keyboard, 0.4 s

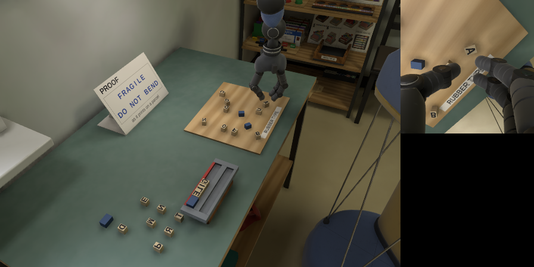R 224 716 1020, 2 100 1, 99 -2 15, 20, tips 0 -22 176, 15 21 178, -15 21 178. Camera 797, -3 66 75, 100 4 0

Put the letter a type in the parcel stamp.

> d5 f13 w7 e1
